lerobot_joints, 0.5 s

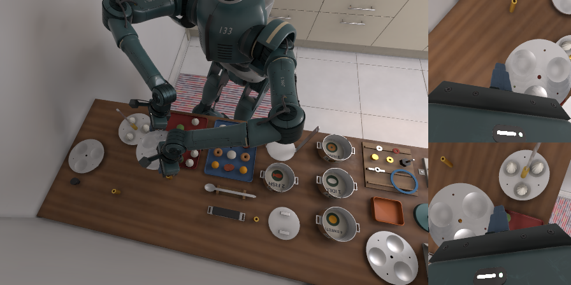R joints 111 0 -114 87 -95 81 116, 509 6 141, 43 -27 -86, -52 -86 1, 0. L joints 106 40 -112 91 -91 51 23, 599 164 143, 44 -23 -87, -49 -87 -3, 0. Torso joints 343. Base. Camera 568 455 833, -24 -29 -93, -67 74 -6
{"right_j1.pos": 110.9, "right_j2.pos": 0.2, "right_j3.pos": -113.9, "right_j4.pos": 87.0, "right_j5.pos": -94.9, "right_j6.pos": 81.3, "right_j7.pos": 116.3, "right_grip.pos": 0, "left_j1.pos": 105.7, "left_j2.pos": 40.1, "left_j3.pos": -111.8, "left_j4.pos": 90.9, "left_j5.pos": -90.8, "left_j6.pos": 51.0, "left_j7.pos": 23.0, "left_grip.pos": 0, "t1.pos": 342.9, "forward.pos": 0.0, "left.pos": 0.0, "turn_left.pos": 0.0}

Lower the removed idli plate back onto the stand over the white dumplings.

{"right_j1.pos": 120.0, "right_j2.pos": 9.4, "right_j3.pos": -108.7, "right_j4.pos": 105.3, "right_j5.pos": -86.9, "right_j6.pos": 89.8, "right_j7.pos": 131.4, "right_grip.pos": 2, "left_j1.pos": 111.5, "left_j2.pos": 36.0, "left_j3.pos": -107.6, "left_j4.pos": 99.0, "left_j5.pos": -84.6, "left_j6.pos": 55.2, "left_j7.pos": 22.3, "left_grip.pos": 0, "t1.pos": 343.7, "forward.pos": 0.0, "left.pos": 0.0, "turn_left.pos": 0.0}
